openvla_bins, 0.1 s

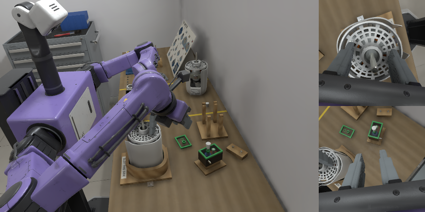R 67 46 729, 42 40 81, 79 28 -55, 30. L -59 82 909, -4 96 29, -91 -16 39, 64. Base. Camera 763, -9 -83 -55

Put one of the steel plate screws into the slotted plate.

128 128 128 128 128 128 81 134 118 128 129 121 124 174 128 128 128
